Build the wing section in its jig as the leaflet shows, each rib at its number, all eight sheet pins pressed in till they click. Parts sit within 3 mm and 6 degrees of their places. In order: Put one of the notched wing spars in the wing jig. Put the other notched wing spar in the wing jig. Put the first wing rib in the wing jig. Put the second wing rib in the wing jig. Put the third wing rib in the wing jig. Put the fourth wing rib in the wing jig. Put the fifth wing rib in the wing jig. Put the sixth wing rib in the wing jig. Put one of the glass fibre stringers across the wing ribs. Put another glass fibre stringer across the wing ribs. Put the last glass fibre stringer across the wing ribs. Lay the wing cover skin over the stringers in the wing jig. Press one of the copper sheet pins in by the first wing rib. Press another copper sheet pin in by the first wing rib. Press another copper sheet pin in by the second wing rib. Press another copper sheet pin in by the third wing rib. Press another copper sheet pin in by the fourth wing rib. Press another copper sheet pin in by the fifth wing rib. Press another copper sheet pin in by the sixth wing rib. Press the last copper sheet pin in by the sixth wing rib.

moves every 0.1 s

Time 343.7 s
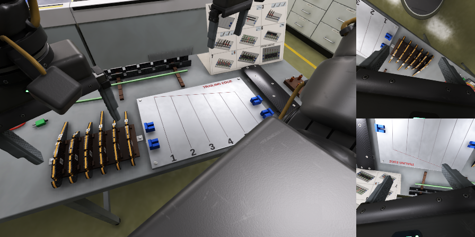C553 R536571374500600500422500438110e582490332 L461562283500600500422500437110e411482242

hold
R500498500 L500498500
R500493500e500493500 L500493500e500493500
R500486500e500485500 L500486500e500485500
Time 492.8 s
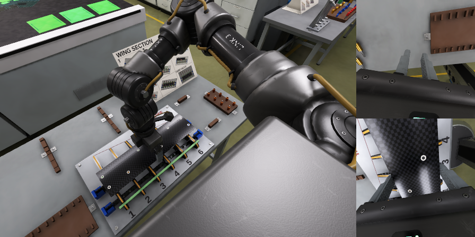C553 R474646320500600500568500427099e511549360 L361645221500600500593500537026e354554166

R501531501
R500528501501501501500
R500525500501500501500
R500520500
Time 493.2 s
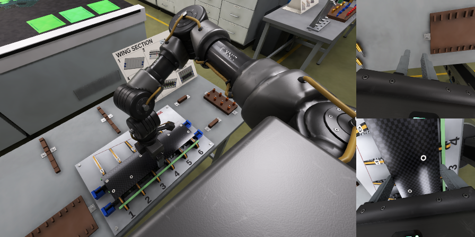C553 R474658320498600502567503426099e510560359 L361645221500600500593500537026e354554165

R501511499
R501503500
hold
hold
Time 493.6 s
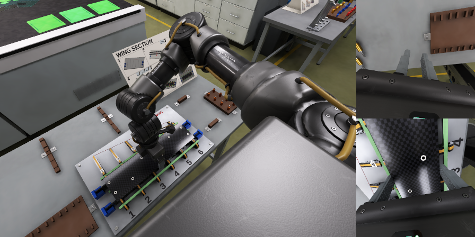C553 R475661320498600502567503426099e510562359 L361645221500600500593500537026e354554165

R500502500
R500505500
R500505500
R500503500
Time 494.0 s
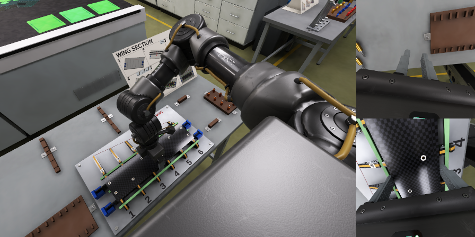C553 R475663320498600502567503426099e510564359 L361645221500600500593500537026e354554165

R502501499
R503501497
R502501498500500500500
R501501499499500499500
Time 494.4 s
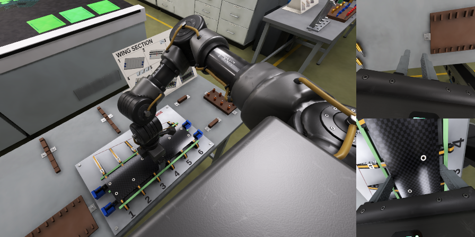C553 R475663320498600502567503426099e510564359 L361645221500600500593500537026e354554165

R501501499498500498500
R500501499
hold
R500500500500500500500
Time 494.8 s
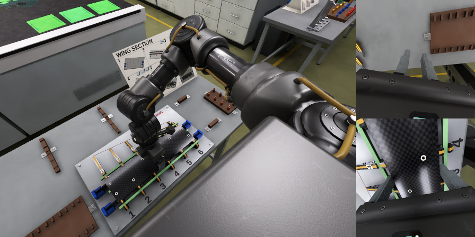C553 R475663320500600500567500426099e510564359 L361645221500600500593500537026e354554165

hold
hold
R501501500500500500511
hold
hold
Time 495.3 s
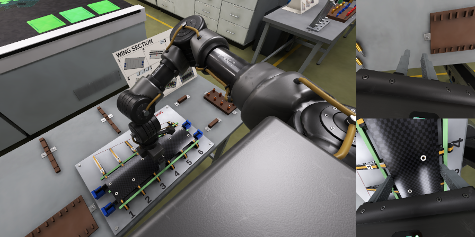C553 R475664320500600500567500426109e510564360 L361645221500600500593500537026e354554165

hold
R500497500
R500482501e499482501
R504467503
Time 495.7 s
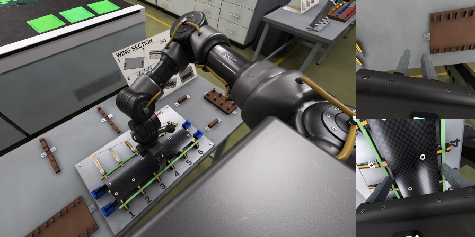C553 R475659320500600500567500426110e510562360 L361645221500600500593500537026e354554165

R518469514
R533481526500500500460
R544491535500500500460
R547497537499500500460
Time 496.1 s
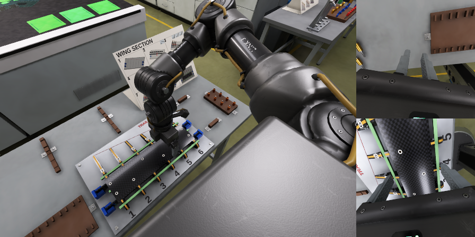C553 R489651331500600500567500426099e526554365 L361645221500600500593500537026e354554165

R546500536500500500460e563494509
R545500535500500499460
R545500535500500499460
R546500536500500500465
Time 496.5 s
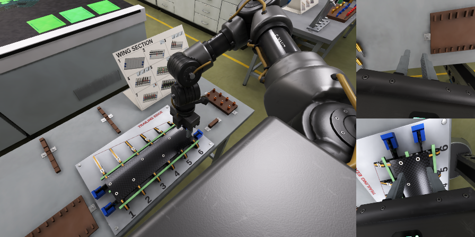C553 R508652346500600499567500426041e554552367 L361645221500600500593500537026e354554166

R547500537
R546500537
R545500536e548496486
R544500536e546500484
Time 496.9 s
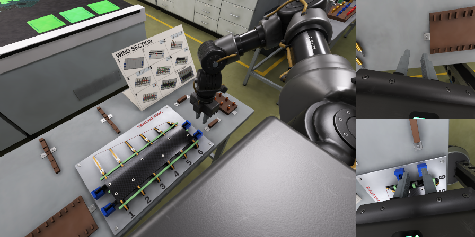C553 R527652361499600499567500426028e578552362 L361645221500600500593500537026e353554165

R544500535e543506483
R546500535e540508482
R546500536
R547501537
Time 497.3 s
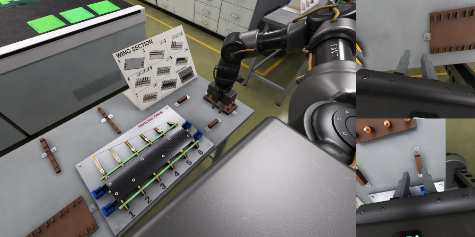C553 R547652376500600499567500426028e594554354 L361645221500600500593500537026e354554165

R544500537
R542501534
R533509526
R522517518
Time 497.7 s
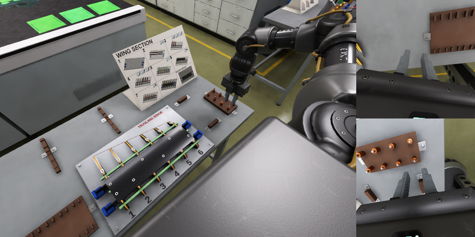C553 R563655388499600499567500426028e601556351 L361645221500600500593500537026e354554166

R510514509
hold
hold
R500499499
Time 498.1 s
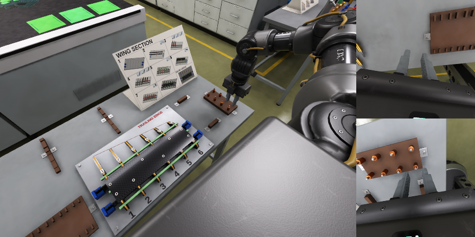C553 R564657389500600500567500426028e600557351 L361645221500600500593500537026e354554165

R500501499e502505499 Le500504499
R500511500
R500520500
R500522500
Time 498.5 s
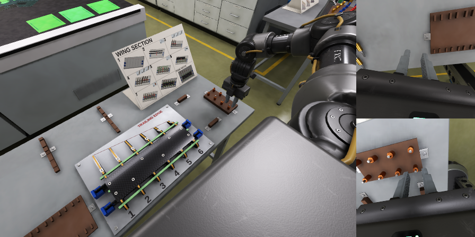C553 R564661389500600500567500426028e599558351 L361643221500600500593500537026e354554165

R500519500501501499500
R500516500
R500514499
R500509499
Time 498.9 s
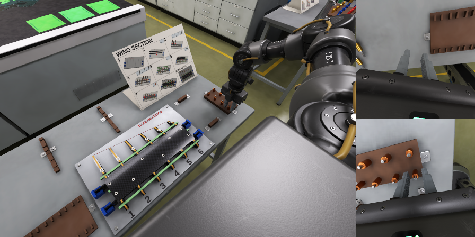C553 R564668389501600500567500426028e597561353 L361644221500600500593500537026e354554165

hold
hold
R500499500500500501472
hold
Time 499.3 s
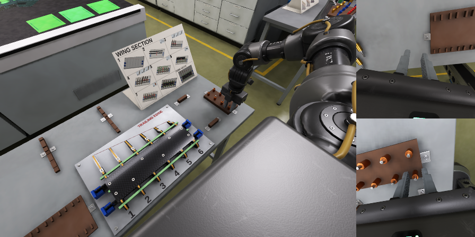C553 R564668389500600500567500426028e597561353 L361644221500600500593500537026e354554165

hold
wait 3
R500500500
hold
hold
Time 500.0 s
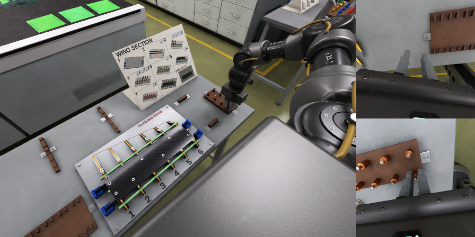C553 R564668389500600500567500426011e597561353 L361644221500600500593500537026e354554165

R500483500
R499466499
R492457492
R482461482
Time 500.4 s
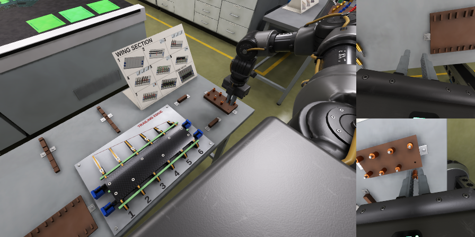C553 R562655387500600501567501425011e601557350 L361644221500600500593500537026e354554165

R469475473
R460491466e488494508 Le500500499
R457500462
R456500462
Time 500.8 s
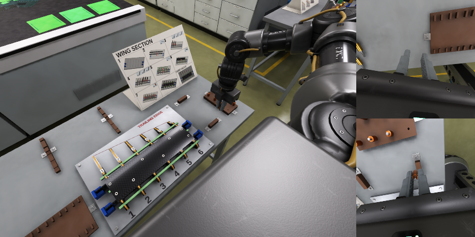C553 R546652373500600501567501425011e598556352 L361645221500600500593500537026e354555165

R457500461
R457500461e465499519
R457500462e459499520
R457499462e454499518
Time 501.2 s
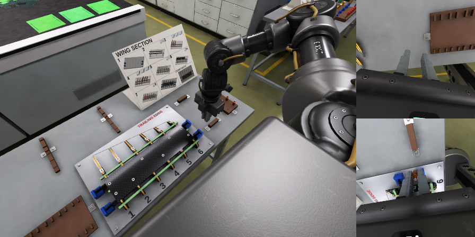C553 R527651358500600501567501425011e584555360 L361644221500600500593500537026e354554165

R457500462
R457500462
R457500461
R457499462
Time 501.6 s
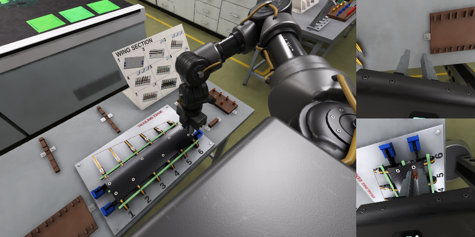C553 R509651342500600501567501426011e561556366 L361644221500600500593500537026e354555165

R457500461e431501503
R457500462
R457500462
R457500462e428493487
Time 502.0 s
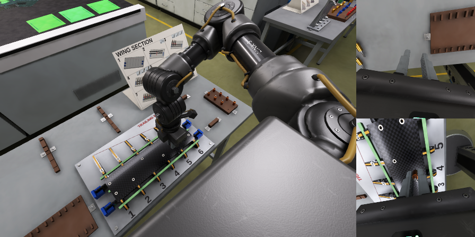C553 R491651326500600501567500425011e533557366 L361644221500600500593500537026e354555165

R458500462e429490482
R458499462e434495478
R457499461
R457500463500500500500
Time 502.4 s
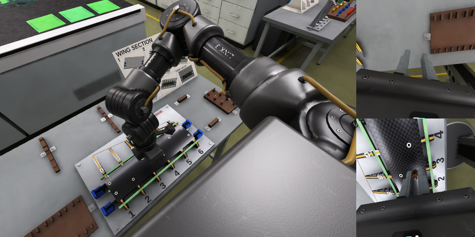C553 R473651310500600501567500425011e504555357 L361644221500600500593500537026e354554165

R458500463
R458500462
R458499462
R459500463e461500464
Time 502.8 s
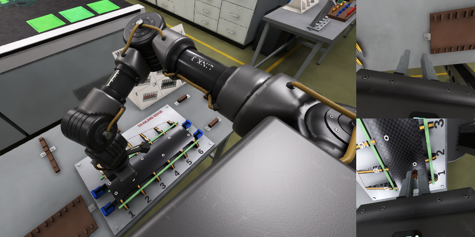C553 R455651294501600501567500425011e484557344 L361644221500600500593500537026e354555165

R465504469
R474508478
R486506488
hold
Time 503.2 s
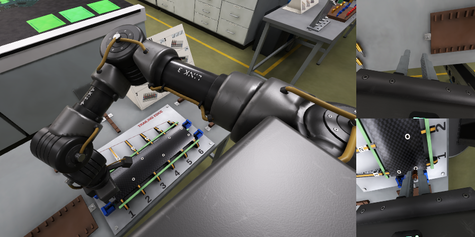C553 R446653286500600501567500425011e474559333 L361644221500600500593500537026e354555165

hold
hold
hold
hold
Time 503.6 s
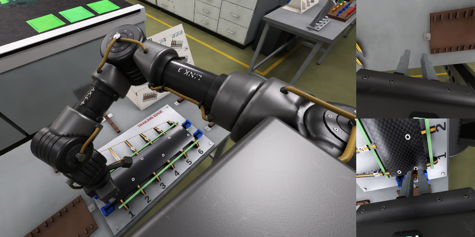C553 R446653286500600501567500425011e474559333 L361644221500600500593500537026e354555165

R500501500
R501504500
R501506500
R500506500
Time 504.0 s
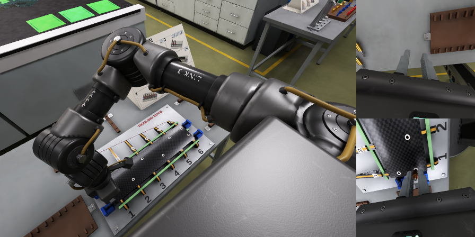C553 R446655286500600501567501425011e474560333 L361644221500600500593500537026e354555165

R500506499
R500506499
R501506500
R501507500
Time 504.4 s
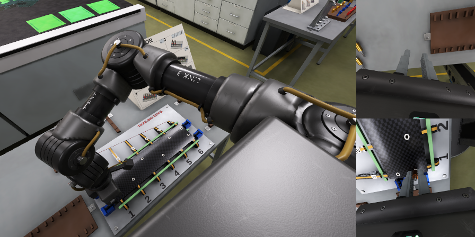C553 R446656286500600501567501425011e474561333 L361644221500600500593500537026e354555165

R501508500
R501509500499500499500
hold
hold
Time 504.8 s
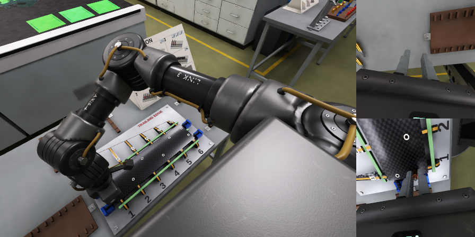C553 R446658286500600501567500426011e474562333 L361644221500600500593500537026e354555165

R500500500500500500500
hold
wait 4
R500500500500500500517
hold
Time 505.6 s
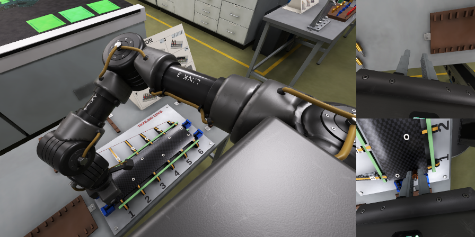C553 R446658286501600501567500426017e474562332 L361644221500600500593500537026e354555165

hold
R501500500
R503492502
R506479506
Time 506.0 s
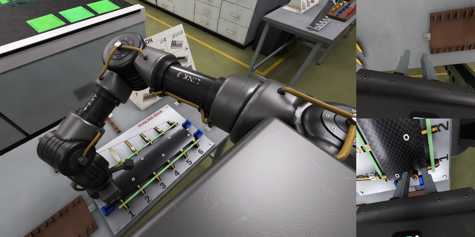C553 R446657286501600501567500426028e474562333 L361644221500600500593500537026e354555165

R515476515e511470515
R528487528e522473525
R537498537e534487535
R540502540e541496538
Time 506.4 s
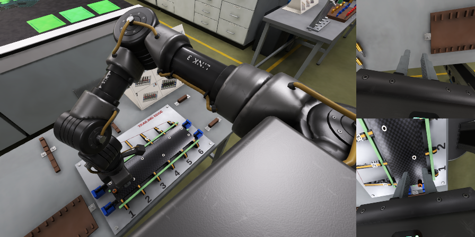C553 R456651297500600501567500426028e483553343 L361644221500600500593500537026e354555165

R541502542e545499536
R539502540
R539503539
R539502539
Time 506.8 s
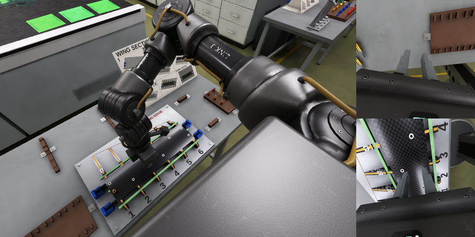C553 R473652313500600500567500426028e503553356 L361644221500600500593500537026e354555165

R539502540
R540502541
R540502541
R539502539
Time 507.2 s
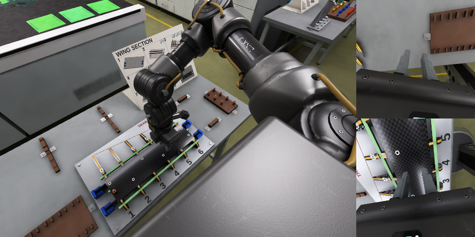C553 R489652330500600500567500426028e528553365 L361644221500600500593500537026e354555165

R539502540500500500500
R539502539
R540502540
R539501540e553497496
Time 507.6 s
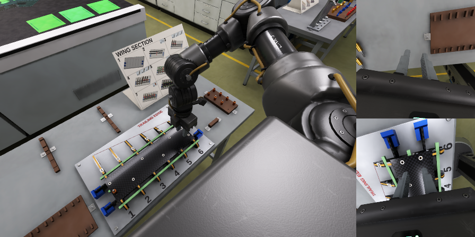C553 R506653346500600500567500426028e554553367 L361644221500600500593500537026e354555165

R539501541e548497493
R539502540e548502491
R538502539e543502490
R539502539e537502489
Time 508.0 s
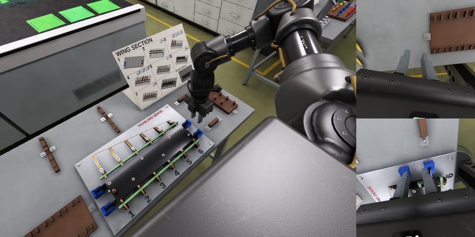C553 R522654363500600500567500426028e574553363 L361644221500600500593500537026e354555165

R539502540
R539502540e531508489
R538501540
R539502539
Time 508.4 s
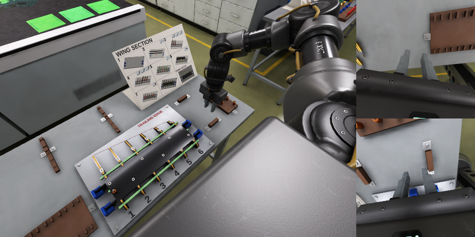C553 R539655380500600500567500426028e587555359 L361644221500600500593500537026e354555165

R538502539
R536502537
R529501529
R517500517
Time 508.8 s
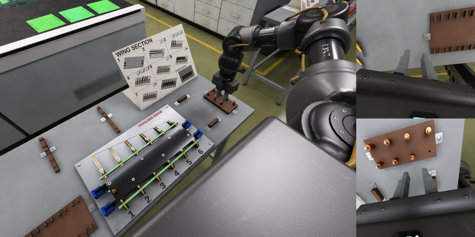C553 R553656394500600500567500426028e590556357 L361644221500600500593500537026e354555165

R508500509
R505500506
R504500505
hold
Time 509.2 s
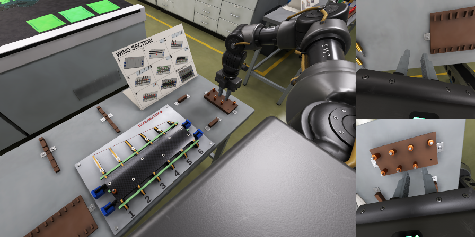C553 R557656398500600500567500426028e590556357 L361644221500600500593500537026e354555165

hold
hold
hold
R501511500
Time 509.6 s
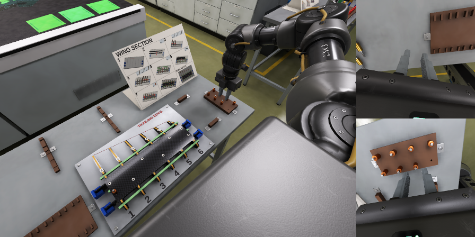C553 R557656398500600500567500426028e590556357 L361644221500600500593500537026e354555165

R501521500
R501524500
R500519501
R500516500e494504502
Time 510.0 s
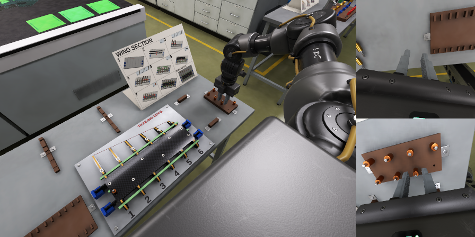C553 R557665398501600500567500426028e588560358 L361644221500600500593500537026e354554165

R500514499500499500500
R500508500
R500503500
hold
R500500500500500500472
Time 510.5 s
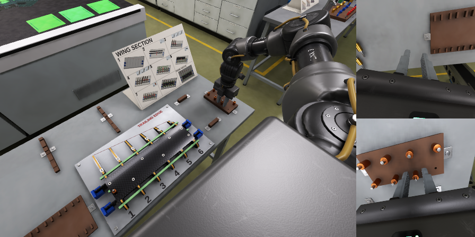C553 R557668398501600500567499426028e586561359 L361643221500600500593500537026e354554165

hold
hold
hold
hold
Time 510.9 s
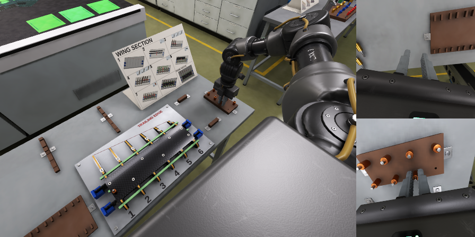C553 R557668398501600500567499426011e586561359 L361643221500600500593500537026e354554165

hold
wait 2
R500482500
R499465499
R491457492
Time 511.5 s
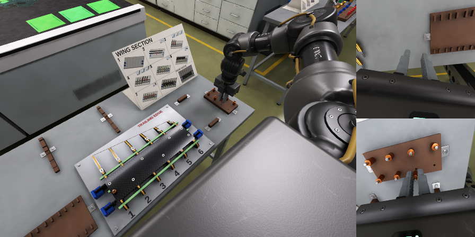C553 R557661398501600500567500426011e589558357 L361643221500600500593500537026e354554165

R482461482
R470476472
R461491465e491494504
R456499462e483497508
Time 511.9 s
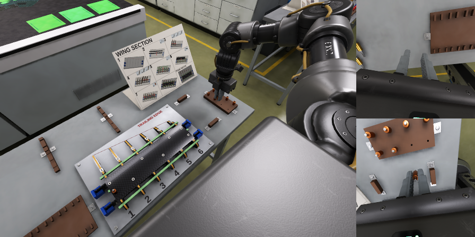C553 R545651388501600501567500426011e589554357 L361644221500600500593500537026e354555165

R456500461e478499509
R456500461e476500511
R457500461e472500512
R457500461e466499512
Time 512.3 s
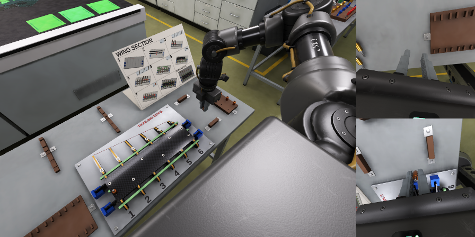C553 R527651372501600500567500426011e579553362 L361644221500600500593500537026e354555165

R457500462
R457500462
R456500461
R457500461
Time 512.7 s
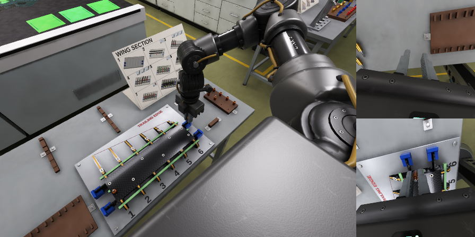C553 R509651356501600500567500426011e561554366 L361643221500600500593500537026e354554165

R457500462e447501505
R457500461e442501501
R457499462e441501497
R457500462e440501493
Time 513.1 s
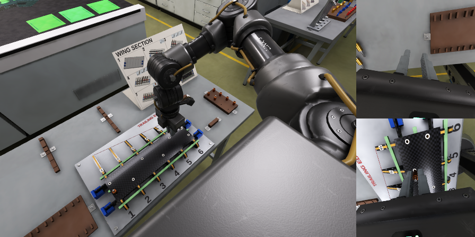C553 R491651340501600500567500426011e537555367 L361644221500600500593500537026e354555165

R457500462e442503489
R458500462e443504485
R458500461
R457499461e442496477
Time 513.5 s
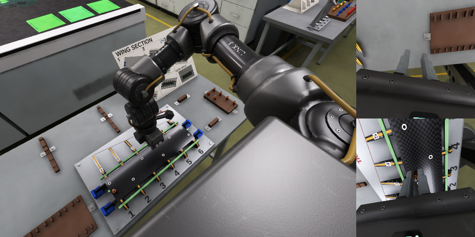C553 R472650324501600500567499426011e512556361 L361643221500600500593500537026e354554165

R457499461e443491470
R457499462e447493468
R458500462
R457500462
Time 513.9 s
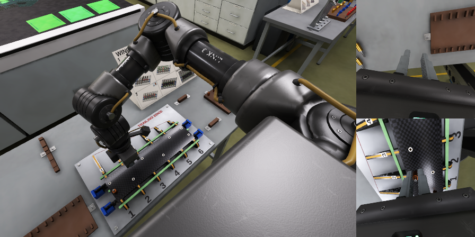C553 R454650308501600500567499426011e490554349 L361643221500600500593500537026e354554165

R458501463
R466505469
R475508478
R487506489
